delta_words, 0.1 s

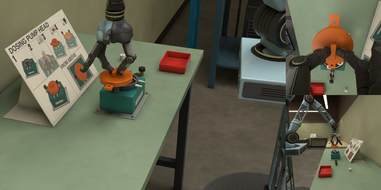R -73 669 1391, 1 100 0, -96 1 28, 8, tips 0 -17 175, 30 102 174, 0 14 177, -30 106 171. Camera 856, 1 48 88, 100 -3 0

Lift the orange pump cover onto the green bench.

R left 12 down 11 near 57 tipaway 0 close 8t500514494i500506496m500478491r500496502
